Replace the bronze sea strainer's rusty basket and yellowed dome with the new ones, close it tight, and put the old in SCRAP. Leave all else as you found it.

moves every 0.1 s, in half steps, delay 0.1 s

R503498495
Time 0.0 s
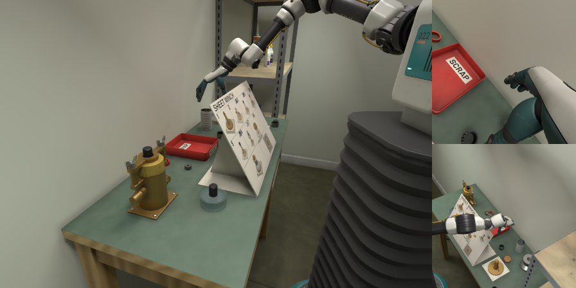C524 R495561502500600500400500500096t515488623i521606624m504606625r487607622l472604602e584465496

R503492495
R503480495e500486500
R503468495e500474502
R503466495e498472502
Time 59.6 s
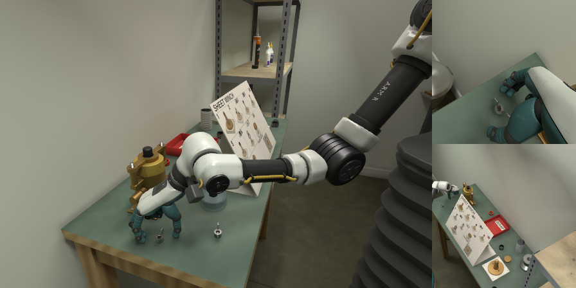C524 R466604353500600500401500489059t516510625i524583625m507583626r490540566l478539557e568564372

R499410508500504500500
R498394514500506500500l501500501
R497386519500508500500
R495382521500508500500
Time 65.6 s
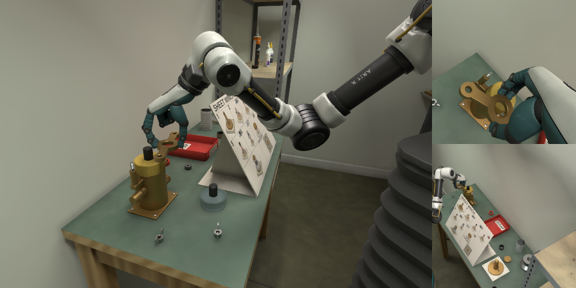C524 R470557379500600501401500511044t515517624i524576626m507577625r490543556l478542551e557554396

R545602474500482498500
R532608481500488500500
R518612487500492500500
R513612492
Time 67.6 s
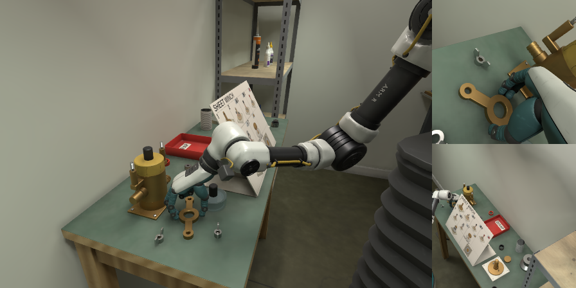C524 R481604372500600500400500494052t515513625i524580626m507581626r490543556l478542551e582568394

Rr500498507l500499504
R502494498l500499503
R502470498i500499500r500500503l500500502
R500440500r500500502
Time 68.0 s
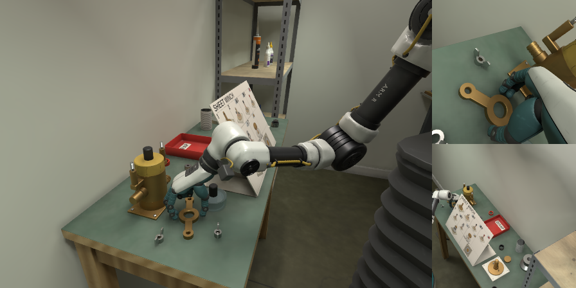C524 R481604372500600500400500494056t515511625i524582626m507583626r490541563l478540556e582568394

R496406501m499499500r500500502l501500502
R494388503500498500500
R490376503r500500502l500500502
R487374506500498500500l500500502
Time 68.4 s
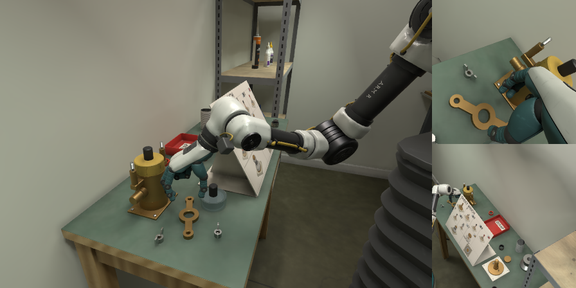C524 R480587373500600500400500494055t515511625i524582626m506582626r490541565l479540558e577565398

R475376512500498500500
R462382519500496500500
R446392530500494500500
R433406538500492500500
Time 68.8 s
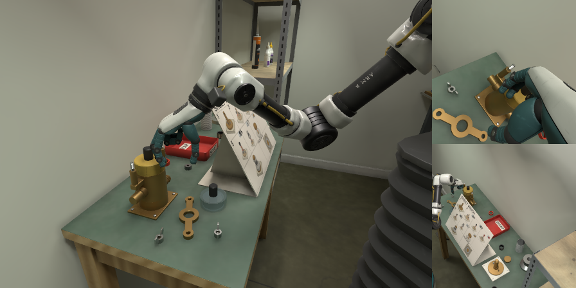C524 R474564376500600500400500492055t515511625i524582626m506582626r490541566l478540559e565557403

R420428546500490500500
R414456548500490500500
R429490538500492500500
R453516525
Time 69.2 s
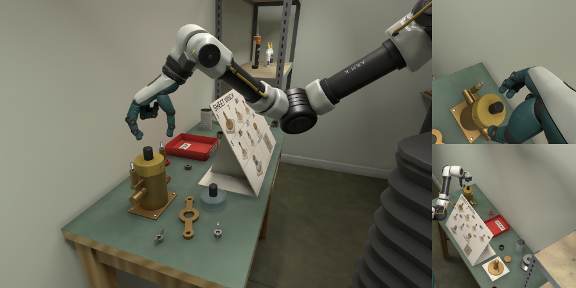C524 R461553383500600500401500487055t515511625i524582626m506582626r490541566l478540559e552545404

R481522511500498502500
hold
hold
hold
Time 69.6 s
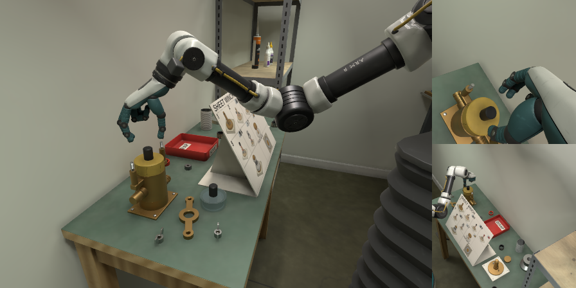C524 R455556387500600500401500484055t515511625i524582626m506582626r490541566l478540559e549543403

hold
R502498498
hold
R502498498
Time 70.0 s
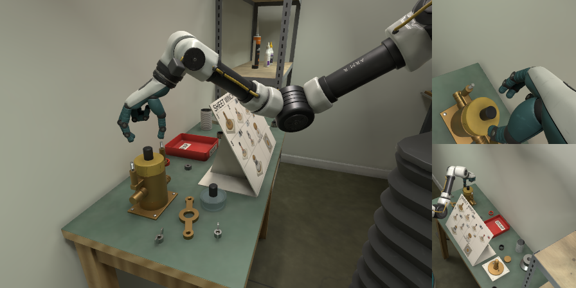C524 R455556387500600500401500484055t515511625i524582626m506582626r490541566l478540559e549543403

hold
hold
hold
R504512499t500505500i500495500m500495500
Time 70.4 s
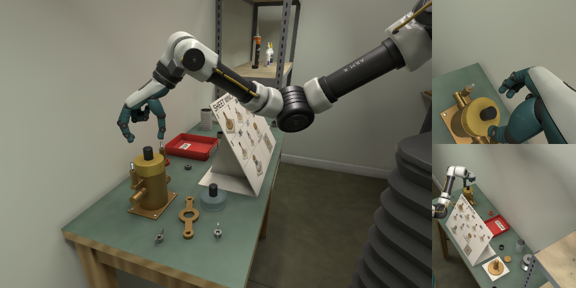C524 R454556387500600500401500484055t515511625i524582626m506582626r490541566l478540559e549544403

R504528499
R504540499t500505500i499495500m500495500
R504538497t500501500m500499500
R504534497t500506499i499496499m500497499r500500499l501500499
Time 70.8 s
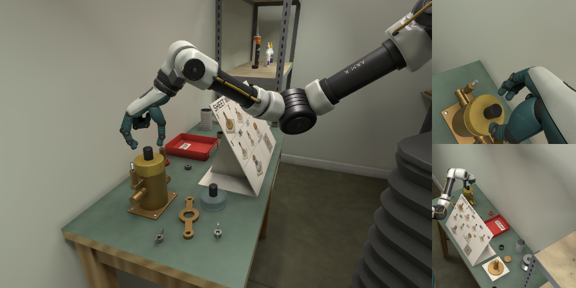C524 R455562387500600500401500485046t515516625i524577626m506577626r490541566l478540559e551545403

R504528497t500501499i500498499m500498499r500499500l501499500
R504518497t500501500i501500500m501500500
hold
hold
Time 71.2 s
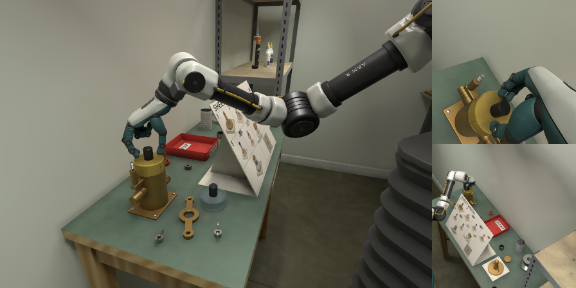C524 R455567387500600500401500484042t515518624i524575625m506575625r490540566l479539559e553547402

hold
hold
hold
R502494502
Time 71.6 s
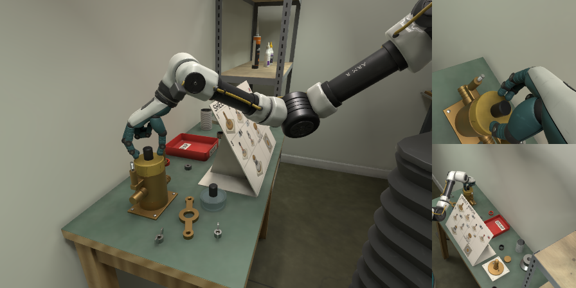C524 R455567387500600500401500484043t515518624i524575626m507576625r490540566l479539559e553547402

hold
R504494499
hold
hold
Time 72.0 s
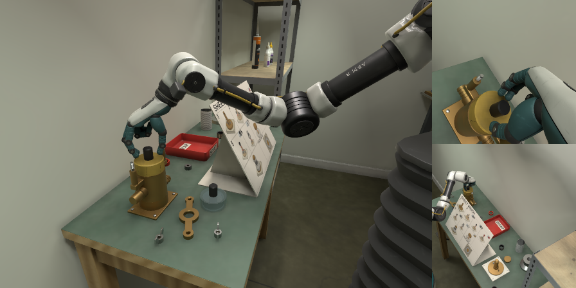C524 R455567387500600500401500484043t515518624i524575626m507576625r490540566l479539559e553547403

hold
Rt500505500i499494500m500495500
R502496500
Rt500505500i500494500m500495500
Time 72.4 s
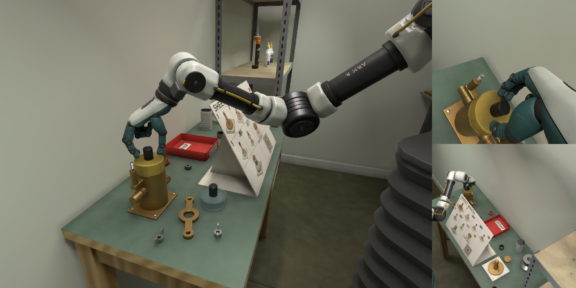C524 R455567387500600500401500484038t515520624i524573626m507574626r490540566l479539559e553547403

Rt500504500i500494500m500494500
Rt500504500i500494500m500495500
Rt500504500i500494500m500494500
Rt500505500i500494500m500494500
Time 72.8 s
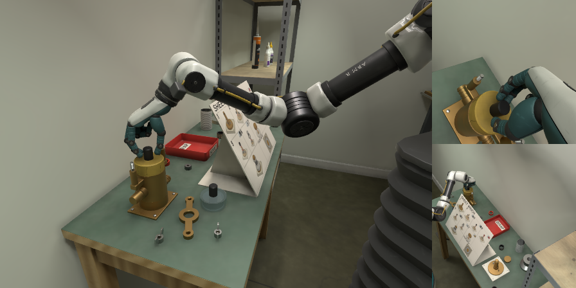C524 R455567387500600500401500484026t515525625i524565626m507567626r490540566l479539559e553547403

Rt500505500i500494500m500494500
Rt500505500i500493500m500494500
Rt500500499i500499500m500497500
Rt501513496i499493497m499494497r500501499l500501499
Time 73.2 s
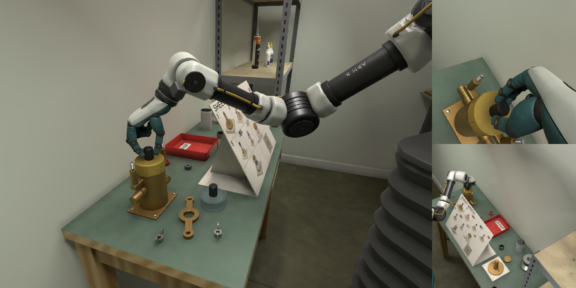C524 R455567387500600500401500484019t515527625i524560627m507561626r490540566l479539559e553547403

Rt502526490i497487494m499489494r500500497l500500498
R504492497t504535486i497482493m499485492l501500497
R504472497i497483493r500500497l501500497
R504450499r500500497
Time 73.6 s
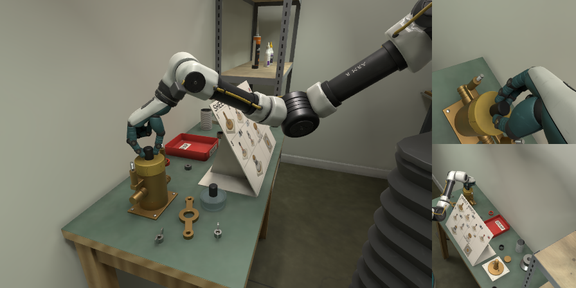C524 R455567387500600500401500484015t515530624i525560626m507560625r490540564l479539557e553547403

R506434499500496500500i496483493r500500497l500500498
R512430498500492500500r500500497l500500498
R526440500500480500500
R540454500500466500500r500500497l500501498
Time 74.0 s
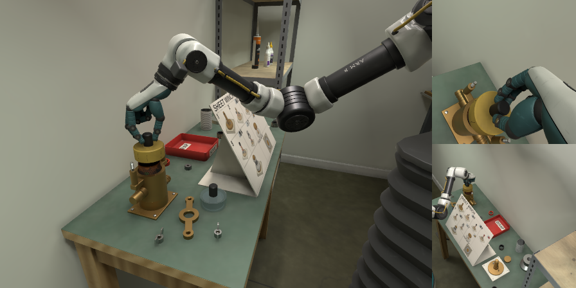C524 R456556387500600500402500481015t515530624i525559626m507560625r490540560l479539554e550544404

R549470503500458500500
R551474503500456500500
R553478503500456500500r500501498l500501498
R551478501500456500500
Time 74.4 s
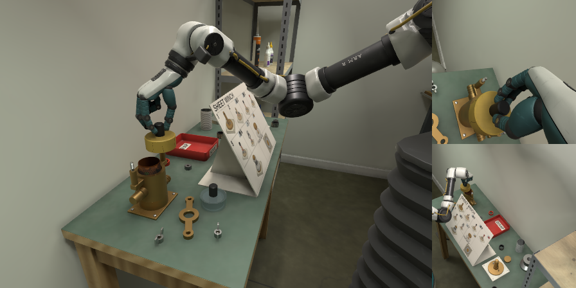C524 R464550388500600500410500456015t515530624i525559626m507560625r491540558l479540553e554538417

R549480501500456500500
R544480500498460498500t505532486r499502499l500501499
R532484500498474498500
hold
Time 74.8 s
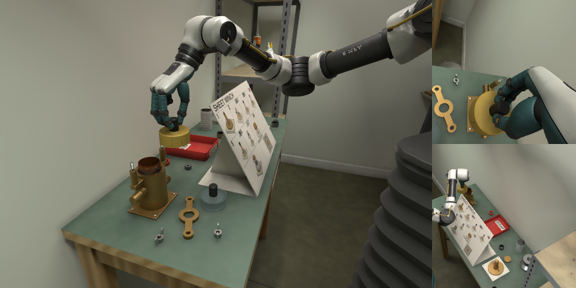C524 R473547388500600500425500434015t515530624i525559626m507560625r490541556l478541551e559527432

R504496497500498500500i495482492r500501500
hold
hold
hold
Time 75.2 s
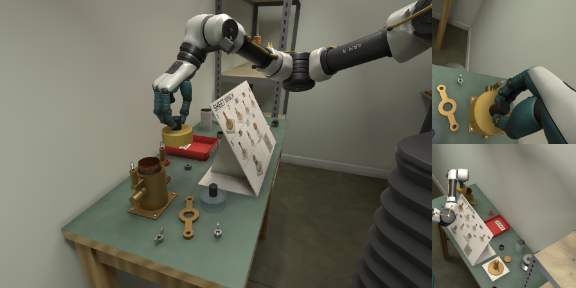C524 R474547388500600500427500432015t515530624i524560626m507560625r490543556l478542551e560524434

B498497501
B496494502
B494491504
B493488505
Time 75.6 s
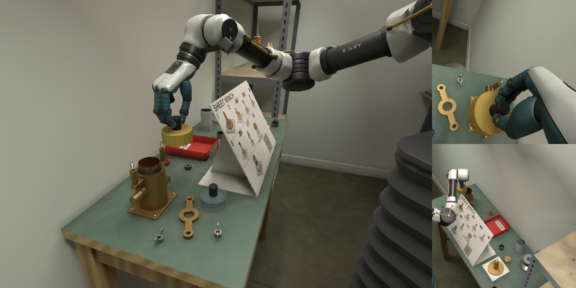C524 R474547388500600500427500432015t515530624i524560626m507560625r490543556l478542550e560524435

B491484506
B489481506
B487479507
R504494499 B486477509
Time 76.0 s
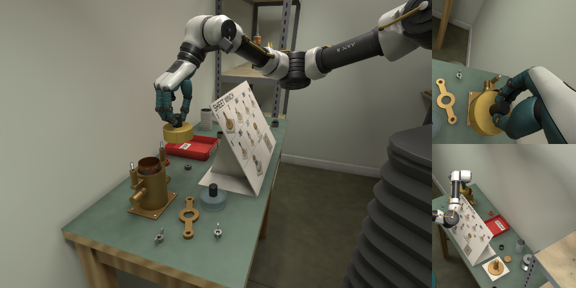C524 R473547394500600500428500431015t515530624i524560626m507560625r490543556l478542550e559524441

B485474510
B483472511
B481470511
B480467512
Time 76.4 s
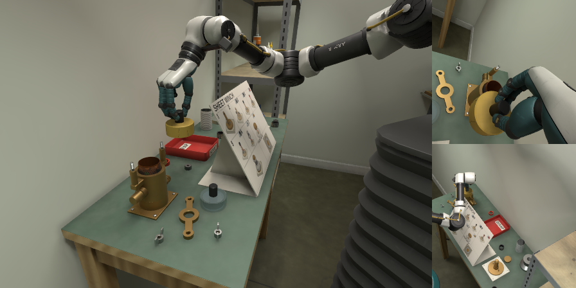C524 R473547402500600500430500428015t515530624i524560626m507560625r490543556l478542550e558524452

B480465513
B479463514
B478463514
B477462514
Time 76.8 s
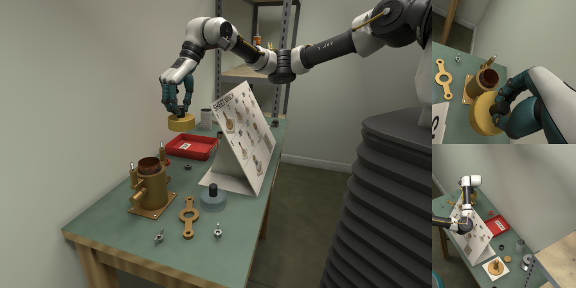C524 R473547414500600500433500426015t515530624i524560626m507560625r490543556l478542550e555524465

B477462514
B477461514
B476460515
B476460515
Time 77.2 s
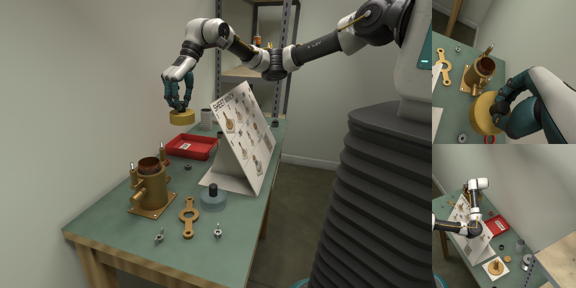C524 R472547426500600500436500423015t515530624i524560626m507560625r490543556l478542550e552524481

B477461515
B477461514
B478462514
B478463514
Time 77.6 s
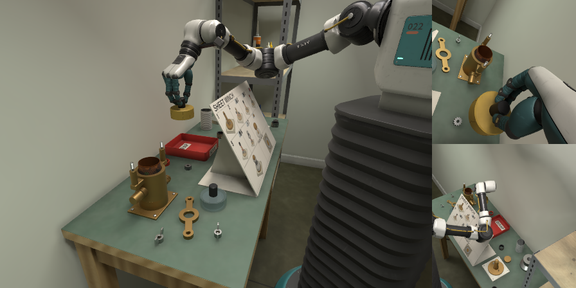C524 R470547438500600500439500421015t515530624i524560626m507560625r490543556l478542550e548524496

Rt506532486i496481492m498485492 B479464514
B480466512
B480467512
B481469511
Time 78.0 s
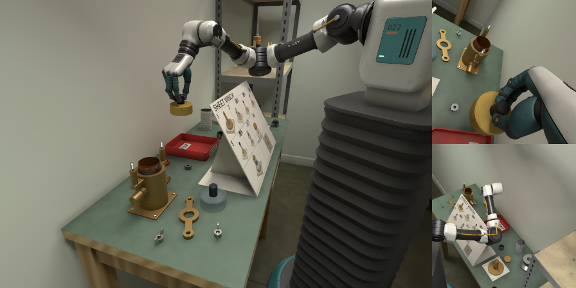C524 R468547449500600500442500418015t517530624i523560626m505559625r490543556l478542550e544524510

B483472510
B485474509
Rt503532487m501487494 B486477509
B488480508
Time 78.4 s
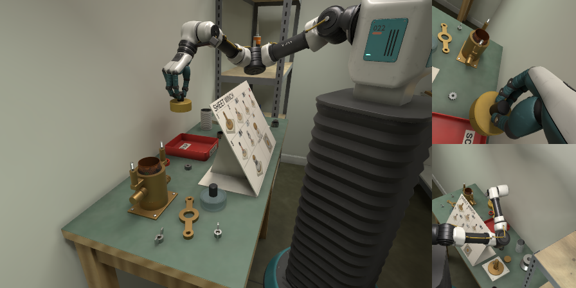C524 R466547458500600500445500417015t517530624i523561626m505559625r490543556l478542550e540524522

B490483507
Rt502532486 B491485505
B493488504
B495492503
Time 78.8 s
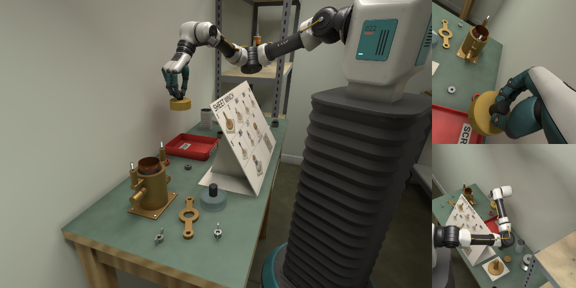C524 R465547463500600500446500416015t517530624i523561626m507560625r490543556l478542550e537524528

B497495502
hold
Rt501532487
hold
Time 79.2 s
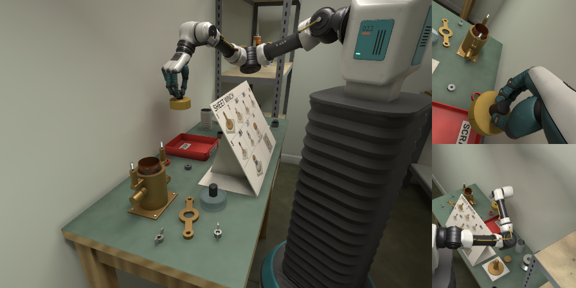C524 R465547464500600500447500415015t517530624i523561626m507560625r490543556l478542550e536524531

hold
hold
hold
R505516509
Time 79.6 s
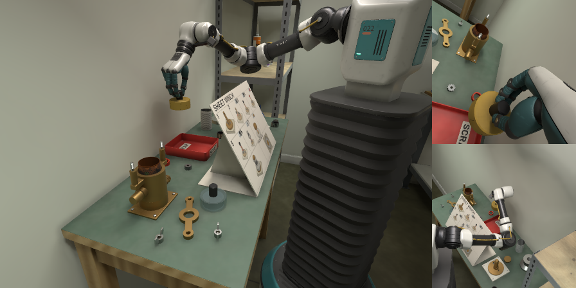C524 R464547464500600500447500415015t516530624i523560626m507560625r490543556l478542550e536524531

R506536517
R508562529
R509576537
R510586545
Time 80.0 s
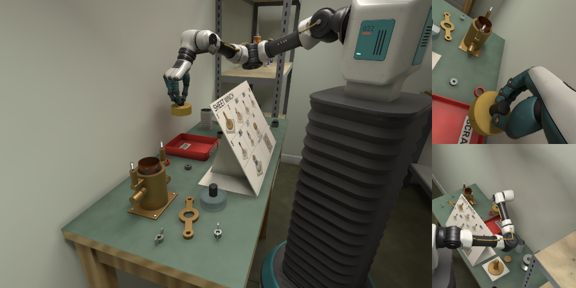C524 R465555468500600500447500415015t516530624i523560626m507560625r490543556l478542550e539521536

R512588545
R512586541
R509584537
R506568527
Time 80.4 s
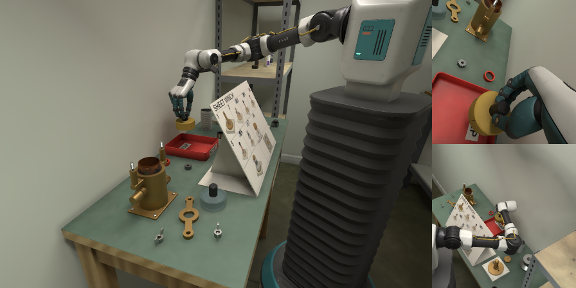C524 R467573476500600500447500415015t516530624i523560626m507560625r490543556l478542550e543514544

R506554517500502500500
R505528505
hold
hold
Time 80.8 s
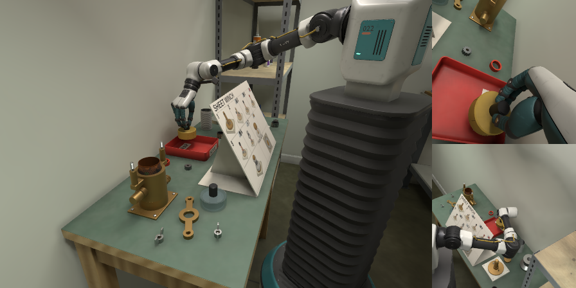C524 R468582480500600500446500416015t516530624i523560626m507560625r490543556l478542550e546519544

hold
Rt501532487m498486493
hold
hold
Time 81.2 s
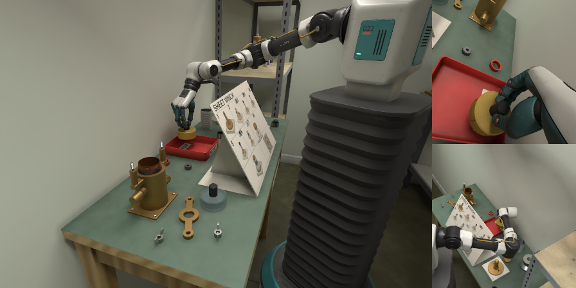C524 R468582479500600500446500416015t515530624i523560626m506560625r490543556l478542550e546520544

R500496498
hold
hold
hold
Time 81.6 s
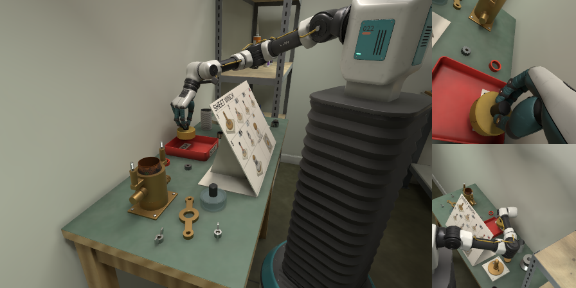C524 R467582479500600500446500416015t514530624i523560626m505560625r490543556l478542550e546520543

R504516497
R506534497
R506548497
R502546498
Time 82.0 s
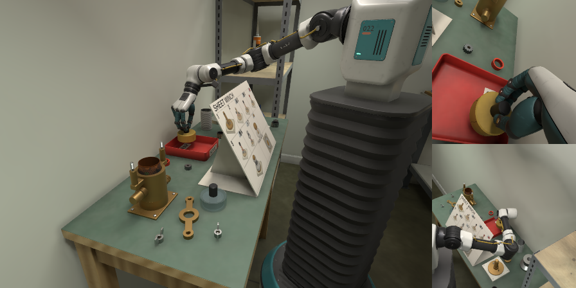C524 R468586479500600500446500416015t513530624i523560626m505560625r490543556l478542550e547524542

R502538498
R502528500
R502514500
hold
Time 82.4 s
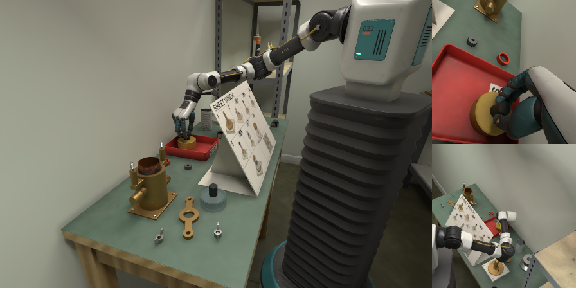C524 R468593479500600500446500416015t513530624i523560626m505560625r490543556l478542550e549533538

hold
hold
hold
hold
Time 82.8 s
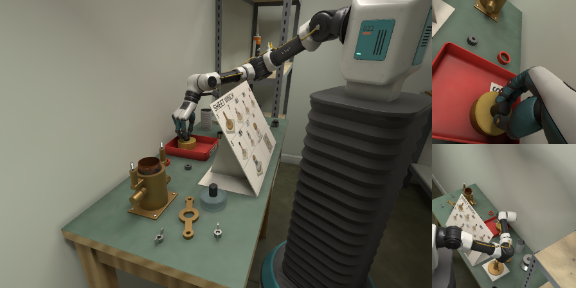C524 R468594479500600500446500416015t513530624i523560626m505560625r490543556l478542550e549534538

R502498498
hold
hold
Rt502517495i499490497m501492497
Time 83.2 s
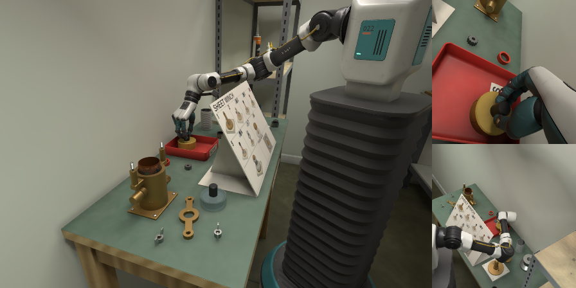C524 R468594479500600500446500416015t513530624i523560626m505560625r490543556l478542550e549534538

Rt501500500i500499500m500499500
Rt500498500i500502500m500502500
Rt500496500i499504500m499504500
Rt500492500i500512500m500511500r500499502l500499501
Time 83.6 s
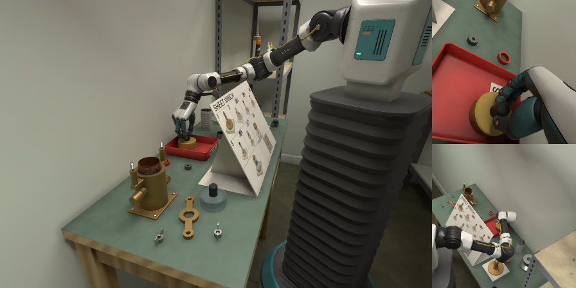C524 R468594479500600500446500416019t513527624i523561626m505561625r490543556l478542550e549534538

Rt501478499i500521499m500523499r500497503l501498505
Rt501475500i500525500m501527500r500498506l500499504
Rt501482500i500521500r500499504l501498504
Ri500511500m501510500r500500503l500499504
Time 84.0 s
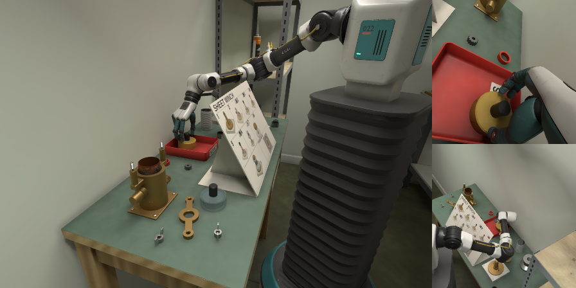C524 R467594479500600500446500416057t514509624i523581626m505582625r490540559l478540554e549534537

Rr500500502l501499504
Rr500500502
Rr500500502
R502482498r500500502l500500501
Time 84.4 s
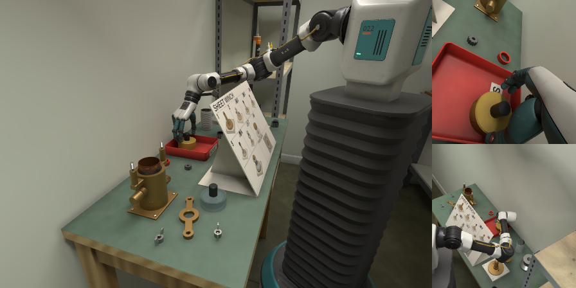C524 R468594479500600500446500416075t515501624i523592626m506592625r490540563l479539558e549534537

R502456498r500500502
R497422490500496500500
R489396481500492500500
R484380474500490500500
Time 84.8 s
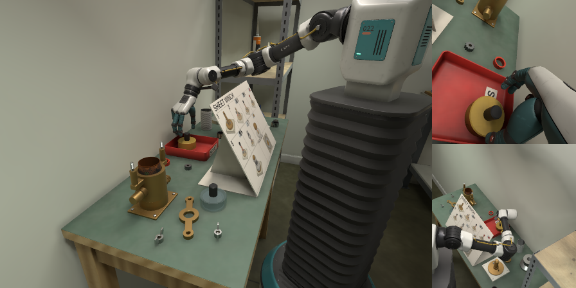C524 R467585479500600500447500415076t515501624i523592626m506592625r490540566l479539559e547528540

R484374474500488500500
R487372478500486500500
R491370479500486500500
R493372481500488500500
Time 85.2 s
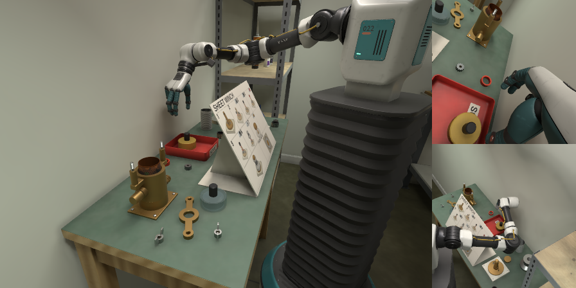C524 R464562474500600500454500411076t515501624i523592626m506592625r490540566l479539559e541517540

R493372481500488500500
R493372479500488500500
R492374475500490500500
R489378463500494500500
